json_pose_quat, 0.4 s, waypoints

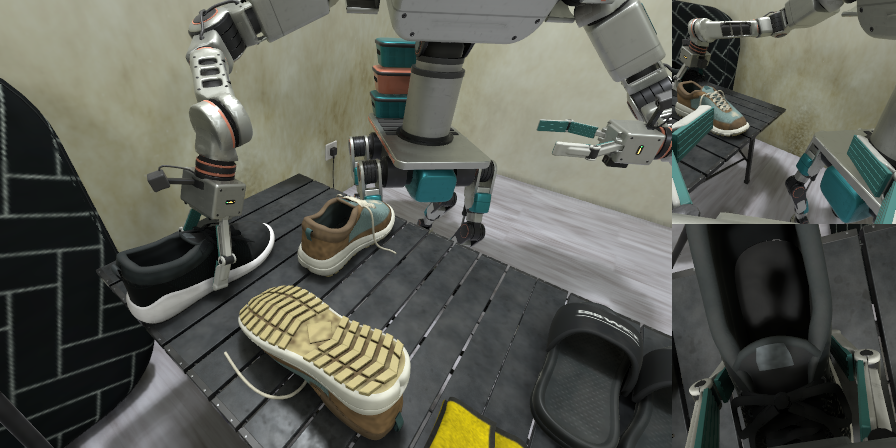R 621 -622 527, 25 -24 -94, -71 -71 0, 97. L 469 84 722, -40 -91 -7, -92 40 -2, 144. Camera 1078 -437 952, -80 11 -59, 11 99 4
{"right": {"position": [0.621, -0.622, 0.527], "rotation": [0.064, 0.910, -0.377, 0.162], "gripper": 0.097}, "left": {"position": [0.469, 0.084, 0.722], "rotation": [0.567, 0.396, -0.615, 0.379], "gripper": 0.144}}

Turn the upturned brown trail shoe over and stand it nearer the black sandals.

{"right": {"position": [0.620, -0.621, 0.527], "rotation": [0.064, 0.911, -0.373, 0.162], "gripper": 0.118}}
